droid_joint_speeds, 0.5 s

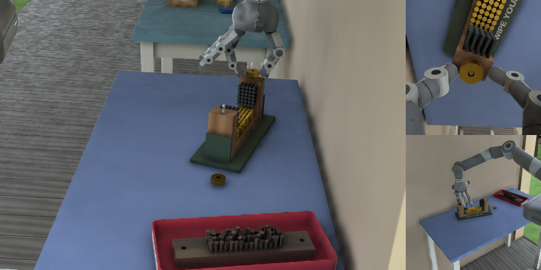R joints 11 66 50 71 -73 77 -151, 718 179 151, 0 0 -100, -99 16 0, 40, tips 0 -33 176, 30 125 157, 0 31 178, -30 123 159. Torso joints 851. Camera 414 -1291 729, 11 88 -46, 99 -11 4

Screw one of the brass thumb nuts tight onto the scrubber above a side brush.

[-0.01, -0.01, 0.00, 0.00, 0.00, 0.00, 0.00, 0.82, 0.000, 0.013, -0.001, 0.000, 0.001, -0.003, 0.000, -0.017, -0.002, 0.000, -0.002, 0.002, 0.000]
